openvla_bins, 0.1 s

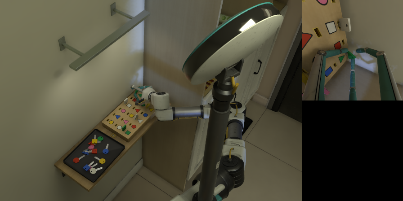R -86 -57 2001, -47 -19 86, 12 -98 -16, 32, tips 0 -23 199, 17 10 199, -20 12 199. Base. Camera 1514, 3 -67 -74

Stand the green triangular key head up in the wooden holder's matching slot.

128 128 128 128 128 128 25 128 128 128 128 128 128 128 128 128 128 128 128
